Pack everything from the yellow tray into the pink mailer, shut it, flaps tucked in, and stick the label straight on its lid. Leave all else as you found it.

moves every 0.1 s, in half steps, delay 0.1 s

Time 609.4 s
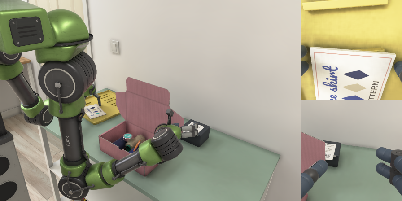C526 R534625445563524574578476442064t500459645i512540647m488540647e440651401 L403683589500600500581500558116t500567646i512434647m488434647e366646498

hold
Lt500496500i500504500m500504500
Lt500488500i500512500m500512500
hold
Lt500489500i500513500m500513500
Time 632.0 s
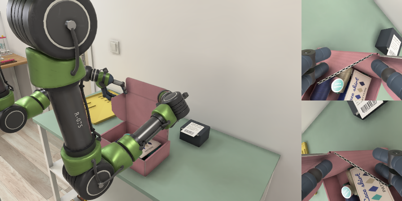C526 R518626473515577562545550426056t500465645i512536646m488540647e460610364 L462626515556578530583449477055t500535645i512465646m488460647e371610431

R453508503490484458500t500501500i500499500m500499500 L516508456537516521500t500499500i500501500m500501500
R459510502489484457500t500505499i500497499m500496499 L513510462539518522500t500495499i500503499m500504499
R465514502489482457500t500510498i500493499m500492499 L511512468540518520500t500490498i500507499m500508499
R472514503490482458500t500516496i500488498m500486498 L512512473540518520500t500484496i500512498m500515498
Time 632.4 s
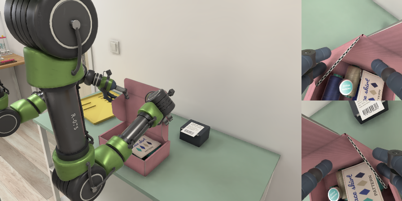C526 R511627473529576559562532428051t500468645i512533646m488540646e456610360 L465628509549576543585468459052t500532645i512467646m488460646e368610427

R477514502490482458500t500515496i500488498m500485498 L509512479539516519500t500485496i500512498m500515498
R483512502490484458500t500514496i500488498m500485498 L507512485537516521500t500485496i500512498m500517498
R490510500492484460500t500505499i500493499m500492499 L502512491536516519500t500495499i500506499m500509499
R497506497495488472500t500506500i500489498m500490499 L498508496525512513500t500493500i500511499m500511499
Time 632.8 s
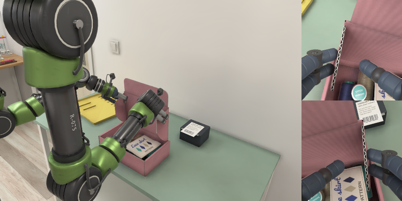C526 R509630474542570558575510434024t500484640i512526645m488526645e454610358 L466630507545570556583490446023t500515641i512476645m488474645e366610425

R502504494t500501502i500491499m500495500 L493504499t500498501i500508499m500506499
R502500494498498496500t500506500i500488498m500492499 L493502502503502503500t500495500i500511499m500508499
R505500494t500501501i500492499m500497500 L492500504t500500501i500506499m500502500
R505500494t500504499i500491498m500496499 L493500502t500499500i500506499m500502500
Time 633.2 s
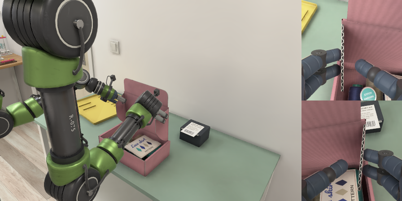C526 R510630473545568558577504436015t500488642i512521645m488519644e454610357 L465631507544568559582496443014t500512641i512481645m488480644e365610425

R505500494t500499500i500494499m500499500 L493500502i500504499
R505498494t500505497i500491497m500496498 L493500502t500490496i500513496m500510497
R504498495t500502499i500494498m500498500 L492500504t500491497i500512497m500509498
R505498494t500506497i500491496m500495498 L492500504t500490496i500513496m500510497
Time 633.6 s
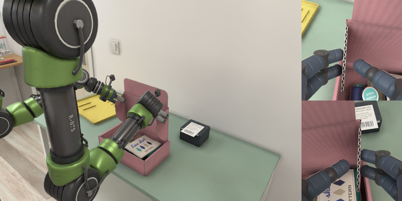C526 R511631472545568558577504436009t500491640i512518645m488517644e454610357 L464631508544568558582496443003t500506639i512485644m488485643e365610424

R505498494t500502499i500493497m500497499 L492500504t500496499i500509497m500505499
R505498494t500503499i500493498m500497499 L493498502t500496499i500509497m500505499
R505498494t500503499i500493498m500497499 L493498502t500495498i500509497m500506498
R505498494t500509497i500487497m500491498 L493498502t500491496i500513496m500510497
